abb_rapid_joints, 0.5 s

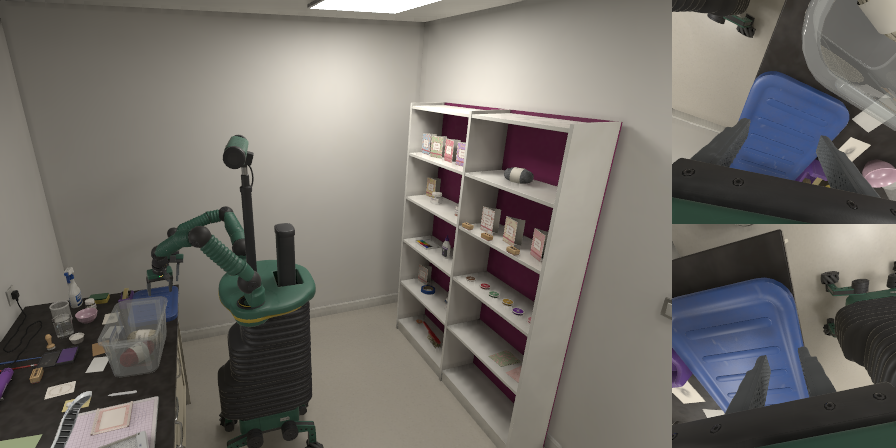R joints 84 67 78 104 -51 63 -86, 458 -355 103, 12 33 -94, -99 -3 -14, 38. L joints 10 33 48 101 -18 39 -33, 489 -84 179, 15 -33 -93, 96 27 6, 86. Torso joints 711. Base. Camera 167 1902 1210, -27 -90 -35, -96 29 1
T_ROB_R: MoveAbsJ [84.0,66.9,77.7,103.8,-50.7,62.8,-86.1], vmax, fine, tool0;
T_ROB_R: g_MoveTo 37.8;
T_ROB_L: MoveAbsJ [9.8,33.0,47.9,101.2,-18.2,38.6,-33.0], vmax, fine, tool0;
T_ROB_L: g_MoveTo 86.2;
Set_torso [711.3];
Set_base [0.0,0.0,0.0];

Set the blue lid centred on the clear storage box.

T_ROB_R: MoveAbsJ [82.8,69.2,73.9,104.3,-53.4,59.3,-86.2], vmax, fine, tool0;
T_ROB_L: MoveAbsJ [-7.4,42.4,36.6,104.5,-30.9,24.0,-28.2], vmax, fine, tool0;
Set_base [0.1,0.1,0.0];
